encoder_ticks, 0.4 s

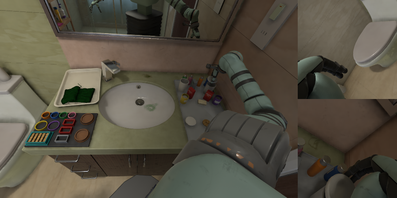R joints -22 57 47 84 63 -85 60, 215 -771 132, 0 -1 -100, 34 -94 1, 52, tips 13 8 105, 18 73 105, 3 73 105. L joints 119 77 -147 135 -164 69 -67, 399 332 136, 0 0 -100, -87 -50 0, 81, tips 13 10 103, 18 -89 104, 3 -90 105. Torso joints 274. Base. Head -46 45. Camera 95 -54 600, 42 -51 -75, -72 -69 7
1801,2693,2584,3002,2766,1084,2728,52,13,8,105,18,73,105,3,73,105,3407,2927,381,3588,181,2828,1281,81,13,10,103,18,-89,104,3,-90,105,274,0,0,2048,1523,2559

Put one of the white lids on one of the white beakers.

1800,2693,2585,3002,2767,1084,2728,37,14,18,104,18,66,105,3,69,104,3408,2927,381,3589,181,2829,1281,81,13,10,103,18,-89,104,3,-90,105,274,0,0,2048,1523,2559
